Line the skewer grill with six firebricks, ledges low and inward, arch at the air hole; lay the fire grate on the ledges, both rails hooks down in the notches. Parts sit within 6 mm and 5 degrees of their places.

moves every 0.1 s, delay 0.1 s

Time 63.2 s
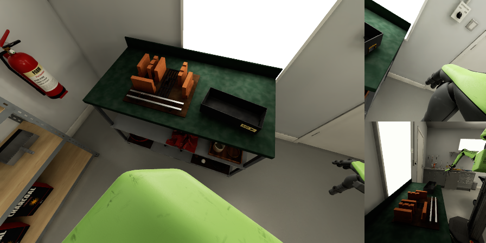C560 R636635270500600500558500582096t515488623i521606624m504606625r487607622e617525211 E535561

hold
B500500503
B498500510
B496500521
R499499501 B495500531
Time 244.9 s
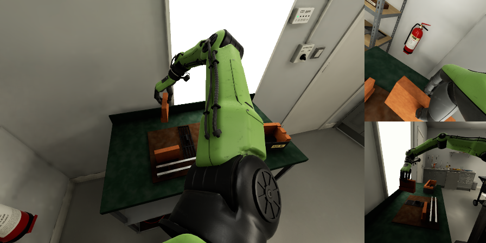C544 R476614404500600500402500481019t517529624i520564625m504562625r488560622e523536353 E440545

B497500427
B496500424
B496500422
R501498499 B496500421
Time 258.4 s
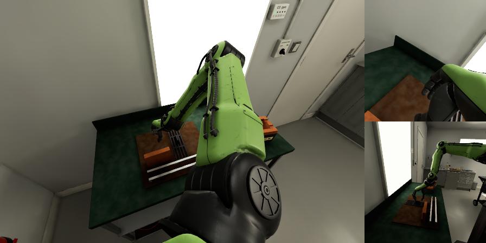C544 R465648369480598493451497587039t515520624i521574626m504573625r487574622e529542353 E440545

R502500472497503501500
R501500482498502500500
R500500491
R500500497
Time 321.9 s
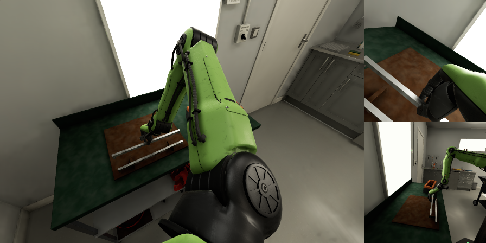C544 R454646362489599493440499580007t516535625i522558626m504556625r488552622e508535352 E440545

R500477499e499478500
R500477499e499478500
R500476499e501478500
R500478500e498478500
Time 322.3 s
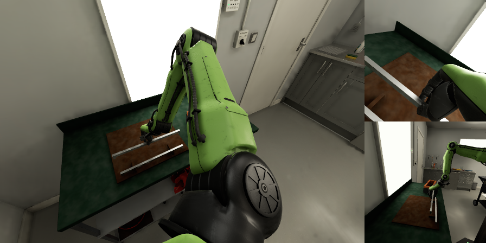C544 R455646362489599493440499580007t516535625i522558626m504556625r488552622e508535352 E440545

R500483499e492480499
R500491499e491489499
Re496498500
hold
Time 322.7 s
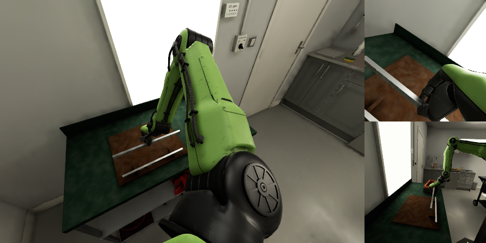C544 R455648362490599493440500580007t516535625i522558626m504556625r488552622e506534352 E440545

hold
hold
hold
B503500495
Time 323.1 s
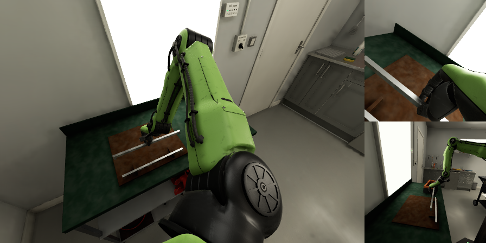C544 R455648362490599493440500580007t516535625i522558626m504556625r488552622e506534352 E440545

B510500481
B518499463
B526499446
R500501502 B532498436
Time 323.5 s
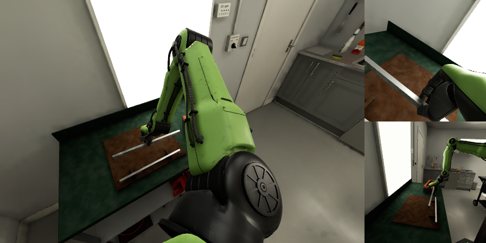C544 R455647362490599493440500580007t516535625i522558626m504556625r488552622e505534353 E440545

R501500501 B534498431
B533498432
R501499499 B529498440
B523498452
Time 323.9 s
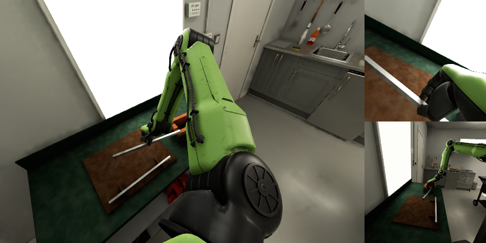C544 R455648362490599493440500580007t516535625i522558626m504556625r488552622e505534351 E440545

B515499469
R500499498
R499498497
hold
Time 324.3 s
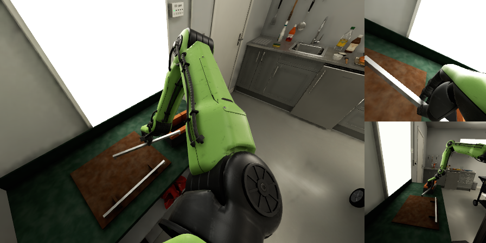C545 R455648362490599492440500580007t516535625i522558626m504556625r488552622e507534352 E440545

hold
hold
hold
hold
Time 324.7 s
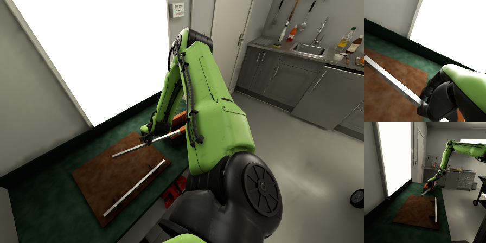C544 R455648362490599493440500580007t516535625i522558626m504556625r488552622e506534352 E440545

R500499499
hold
hold
R500499511
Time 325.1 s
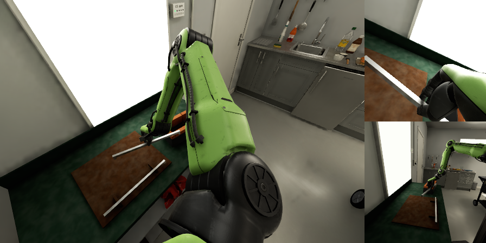C544 R455648362490599493440500580007t516535625i522558626m504556625r488552622e506534352 E440545

R502499524499499500500
R507499537
R513499544499499499500
R520499546499498499500
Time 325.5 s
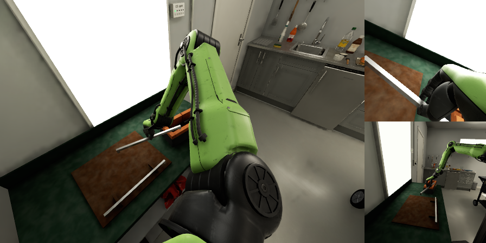C544 R457648374490599491439501579007t516535625i522558626m504556625r488552622e511536353 E440545

R524498545499498499500
R527497543499498499500
R530495540499497499500
R534493537499496499500
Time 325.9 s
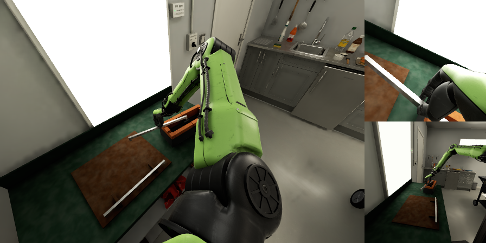C544 R468647393492599489436503577007t516535625i522558626m504556625r488552622e522540353 E440545

R537492534499496499500
R540493529500495500500
R543494525500495500500
R545494521499495500500
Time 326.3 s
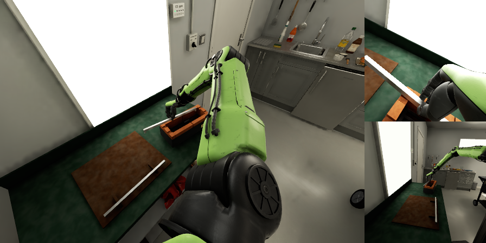C544 R485645407493599487431505572007t516535625i522558626m504556625r488552622e533545353 E440545

R545494517499495499500
R540495512499496499500
R534496507500497500500
R525497504500498500500
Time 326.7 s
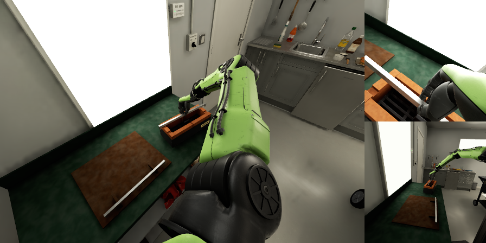C544 R503643414494599484426506567007t516535625i522558626m504556625r488552622e541551351 E440545

R517497502
R507497501500499499500
hold
R499498500
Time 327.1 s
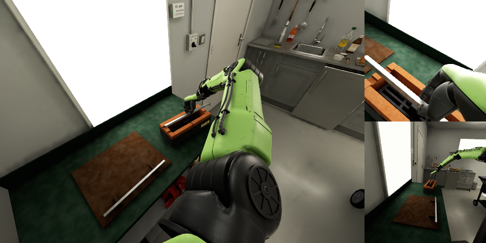C544 R510643415494599484425506566007t516535625i522558626m504556625r488552622e544553350 E440545

hold
hold
R500503499e500507500
R500511499e500514500
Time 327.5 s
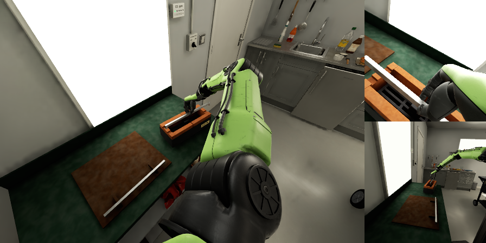C544 R510643415494599484425506566007t516535625i522558626m504556625r488552622e544553350 E440545

R500519500e500519500
R499524501e500522500
R499524501e500523500
R500521500e500522500
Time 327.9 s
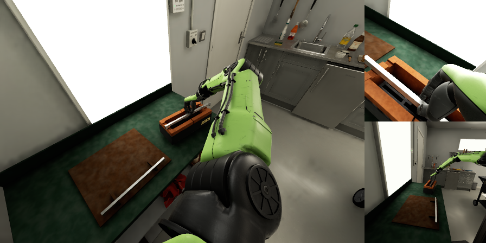C544 R510644414495599485425506566007t516535625i522558626m504556625r488552622e544552350 E440545

R500516500e499521500
R499508501e499515500
Re499506500
R500501499500500500500t501518494
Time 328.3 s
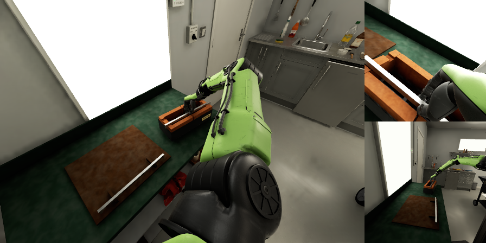C544 R509642415494599484425506566007t516535625i522558626m504556625r488552622e543552351 E440545

Rt500518494i499491497
Rt499518494
Rt498514495i500495498m500499499r500499499
Rt495494499i500504500m500505499r500502500
